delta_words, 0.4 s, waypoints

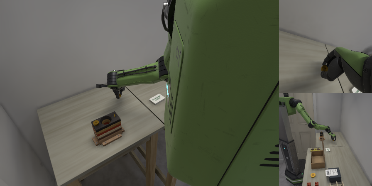R -134 629 774, 2 100 7, 3 -7 100, 18, tips 16 32 123, 23 65 125, 6 65 125, -10 43 56. Base. Camera 686, -1 62 78, 100 2 0

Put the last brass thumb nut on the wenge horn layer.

R right 2 up 48 near 21 tipaway 4 ccw 15 close 15t501515495i499492498m500492497r500500500 B500500500
